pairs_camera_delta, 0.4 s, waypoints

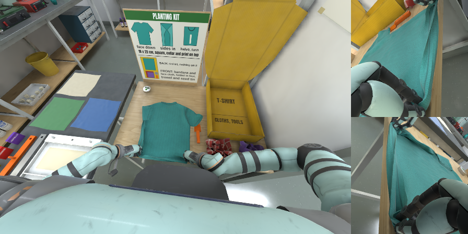R 64 224 627, -4 52 85, -76 -58 31, 0, tips 12 32 105, 19 43 106, 3 40 105. L -199 198 643, 4 52 85, -83 49 -26, 0, tips 13 -30 105, 18 -43 106, 3 -43 105. Base. Head 7 55. Camera 1454, 0 -53 -85

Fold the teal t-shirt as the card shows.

R: position x=+0 y=+0 z=+3 grip=+31 thumb thumb_x=+0 thumb_y=-15 thumb_z=-1 index index_x=-1 index_y=+19 index_z=-1 middle middle_x=+0 middle_y=+21 middle_z=+0 | L: position x=+0 y=+0 z=+1 rotation rx=-0.1 ry=-0.7 rz=-1.2 grip=+31 thumb thumb_x=+0 thumb_y=+13 thumb_z=-1 index index_x=+0 index_y=-17 index_z=+0 middle middle_x=+1 middle_y=-19 middle_z=+0 | base forward=+0 left=+0 turn_left=+0.0
